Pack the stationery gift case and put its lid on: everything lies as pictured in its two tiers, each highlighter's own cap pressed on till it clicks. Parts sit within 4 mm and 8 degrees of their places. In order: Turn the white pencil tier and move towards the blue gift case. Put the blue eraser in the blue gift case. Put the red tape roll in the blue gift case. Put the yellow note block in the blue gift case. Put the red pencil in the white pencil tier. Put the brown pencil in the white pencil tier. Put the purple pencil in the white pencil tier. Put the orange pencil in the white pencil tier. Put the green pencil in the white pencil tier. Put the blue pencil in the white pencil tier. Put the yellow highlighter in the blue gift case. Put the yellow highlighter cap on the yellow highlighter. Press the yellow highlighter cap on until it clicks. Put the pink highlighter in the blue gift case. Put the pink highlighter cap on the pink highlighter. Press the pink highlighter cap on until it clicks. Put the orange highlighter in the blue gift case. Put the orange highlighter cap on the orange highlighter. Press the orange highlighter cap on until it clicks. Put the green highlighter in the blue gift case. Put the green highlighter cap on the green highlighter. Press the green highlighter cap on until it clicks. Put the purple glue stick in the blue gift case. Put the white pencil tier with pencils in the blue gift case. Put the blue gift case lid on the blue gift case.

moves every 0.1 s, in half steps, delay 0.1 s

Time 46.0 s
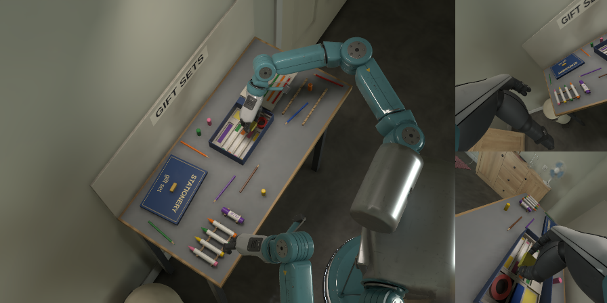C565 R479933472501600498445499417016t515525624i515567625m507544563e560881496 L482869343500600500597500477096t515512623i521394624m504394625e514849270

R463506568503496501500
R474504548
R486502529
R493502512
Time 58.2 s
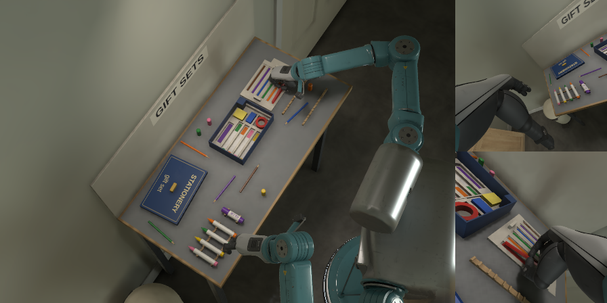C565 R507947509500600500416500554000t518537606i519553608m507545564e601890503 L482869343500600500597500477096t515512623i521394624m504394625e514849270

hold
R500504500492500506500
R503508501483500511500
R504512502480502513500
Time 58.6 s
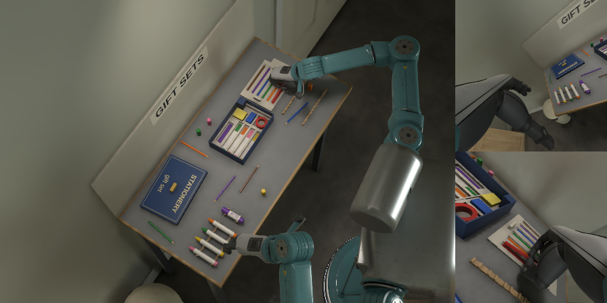C565 R507947509499600498416500554000t518537606i519553608m507545564e601890503 L482869343500600500597500477096t515512623i521394624m504394625e514849270

R502510503482502512500
R501510502
R500508500496500501500
R500506500
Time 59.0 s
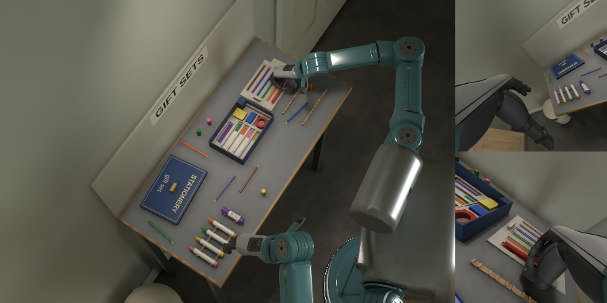C565 R507949509491599487416500555000t518537606i519553608m507545564e605891502 L482869343500600500597500477096t515512623i521394624m504394625e514849270

hold
hold
hold
Rt500501500i500498499
Rt500501500i500499500
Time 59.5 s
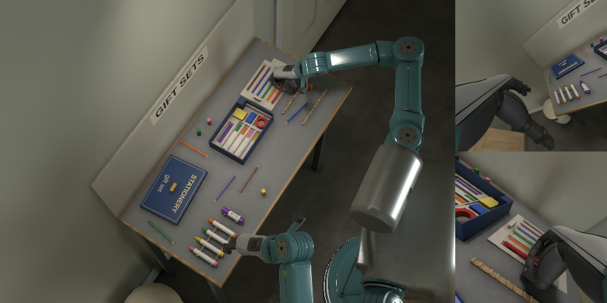C565 R507950509491599486416501555000t518537606i519553608m507545564e604891502 L482869343500600500597500477096t515512623i521394624m504394625e514849270

Rt500499500i500501500
Rt500498500i500502500
Rt500497500i500503500
Rt500495500i499506500m500500501
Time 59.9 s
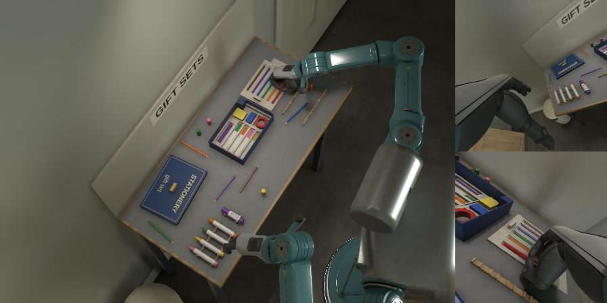C565 R507950509491599486416501555000t518536606i519555608m507545564e604891503 L482869343500600500597500477096t515512623i521394624m504394625e514849270

Rt500497500i499506500m500499505
Rt500499500m500500506
Rm500500506
Rm500499505
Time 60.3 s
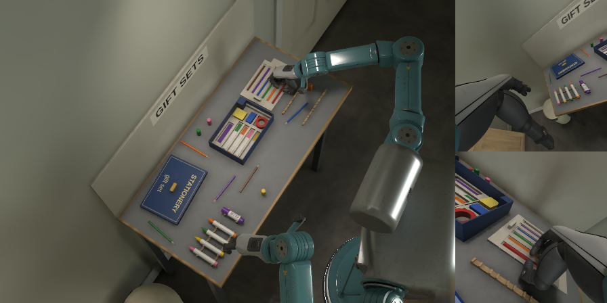C565 R507950509491599486416501555005t518533606i518561608m507544570e604891503 L482869343500600500597500477096t515512623i521394624m504394625e514849270

R499492498
R499476498m499500502
R496460486m499500502
R490450466
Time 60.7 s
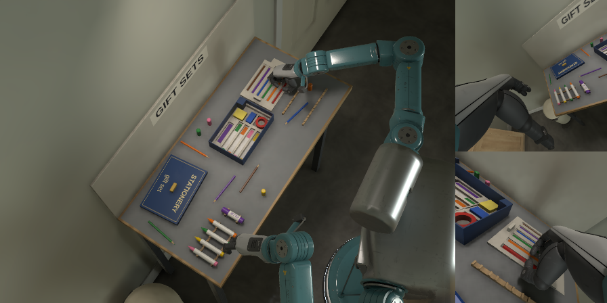C565 R507945508491599486416501555004t518533606i518561608m506544573e605890502 L482869343500600500597500477096t515512623i521394624m504394625e514849270

R479450440503500498500m500500501
R470454415505500497500
R464464395505500497500
R462472386505500497500e421476504
